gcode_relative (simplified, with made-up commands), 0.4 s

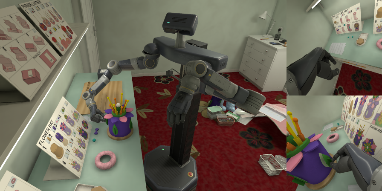R 489 -209 893, -50 71 -49, 81 58 1, 0, tips 15 39 124, 17 53 125, 7 44 65, -10 41 58, -22 41 53. L 429 360 1219, 0 0 -100, -97 -25 0, 6, tips 15 -31 124, 16 -62 125, 6 -43 74, -10 -40 66, -21 -39 59. Base. Camera 900 771 1730, -52 -68 -53, -80 61 0

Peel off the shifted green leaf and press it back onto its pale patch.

T1 G91 G1 X12.8 Y-17.2 Z0.6 A0.0 B0.0 C0.0 S0.4
T1 M100 (thumb) -0.1 -4.5 1.3
T1 M100 (index) -0.7 4.1 1.5
T1 M100 (middle) 0.0 0.3 0.7
T1 M100 (ring) 0.1 -0.2 1.2
T1 M100 (little) -0.4 0.3 1.1
T2 G91 G1 X0.0 Y0.0 Z0.0 A0.0 B0.0 C0.0 S7.1
